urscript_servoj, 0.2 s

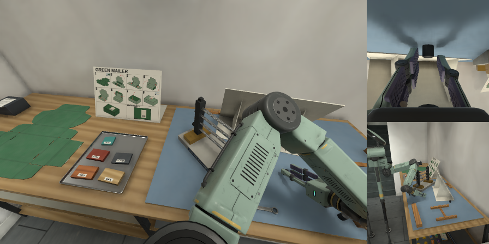R joints 29 110 116 108 110 108 -146, 543 -415 45, 83 19 -53, -23 97 0, 32. Torso joints 603. Base. Camera 240 3 561, 75 3 -66, 3 -100 0
servoj([0.5093, 1.9141, 2.0292, 1.8805, 1.9283, 1.8933, -2.5409])
rq_move(188)
set_torso([0.603])
set_base([0.000, 0.000, 0.0000])

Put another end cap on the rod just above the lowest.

servoj([0.5039, 1.9111, 2.0342, 1.8814, 1.9354, 1.8861, -2.5410])
set_base([0.000, 0.000, 0.0002])
